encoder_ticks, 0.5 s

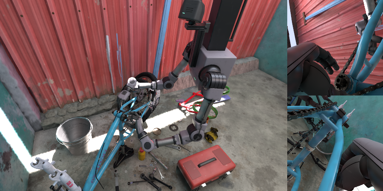R joints 25 -5 67 -128 63 103, 596 15 446, 26 34 -90, 38 82 42, 0, tips 14 39 125, 21 49 125, 5 49 125, -11 41 63, -27 38 57. L joints 4 15 73 -41 71 7, 531 218 542, 90 -43 7, 37 67 -65, 44, tips 15 -17 125, 23 -76 125, 5 -76 125, -11 -40 66, -27 -38 59. Torso joints 102. Base. Camera 444 940 1335, -2 -77 -64, -100 1 1
2330,1988,2812,594,2766,3216,0,14,39,125,21,49,125,5,49,125,-11,41,63,-27,38,57,2099,2223,2875,1586,2855,2127,44,15,-17,125,23,-76,125,5,-76,125,-11,-40,66,-27,-38,59,102,0,0,2048

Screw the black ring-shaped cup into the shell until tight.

2328,1987,2815,592,2766,3216,1,15,44,123,21,51,125,5,48,124,-11,41,62,-27,38,56,2088,2229,2899,1586,2824,2206,44,15,-17,125,23,-76,125,5,-75,125,-11,-40,66,-27,-38,59,102,0,0,2048
